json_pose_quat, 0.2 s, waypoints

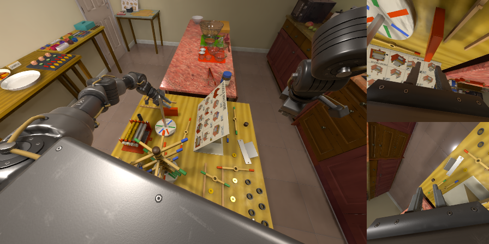R 547 -222 419, 41 -29 -86, -81 32 -49, 26. L 655 353 122, 26 -65 -71, 93 36 1, 36. Base. Head 22 54. Camera 118 28 759, 55 22 -81, 37 -93 0
{"right": {"position": [0.547, -0.222, 0.419], "rotation": [0.098, -0.531, 0.806, -0.242], "gripper": 0.026}, "left": {"position": [0.655, 0.353, 0.122], "rotation": [0.314, 0.524, 0.763, -0.212], "gripper": 0.036}, "base": [0.000, 0.000, 0.000], "head": [0.384, 0.942]}

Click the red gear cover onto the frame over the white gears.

{"left": {"position": [0.657, 0.346, 0.096], "rotation": [0.315, 0.523, 0.763, -0.213]}, "head": [0.383, 0.942]}
